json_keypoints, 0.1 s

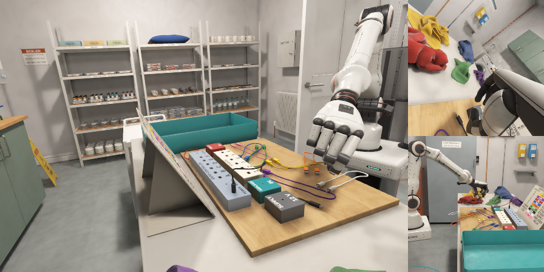R 670 160 117, 36 -10 -93, 82 51 26, 8, tips 24 45 155, 25 87 157, 9 62 105, -14 57 94, -30 55 85. Base. Camera 1209 407 388, -53 -80 -29, -82 57 -6
{"arm": {"points": [626.6, 172.3, 228.2, 658.2, 152.7, 113.2, 681.4, 167.0, 120.6], "thumb": [24.3, 44.7, 154.8], "index": [25.3, 86.5, 156.7], "middle": [9.2, 62.0, 104.8], "ring": [-14.0, 57.1, 93.5], "little": [-30.4, 55.0, 84.6]}, "base": [0.0, 0.0, 0.000]}

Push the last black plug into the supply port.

{"arm": {"points": [633.6, 168.0, 216.0, 655.0, 145.7, 99.1, 679.5, 162.1, 104.3], "thumb": [24.3, 44.0, 154.7], "index": [25.3, 85.2, 156.2], "middle": [9.1, 62.2, 104.6], "ring": [-14.1, 57.7, 93.1], "little": [-30.0, 55.0, 84.6]}}
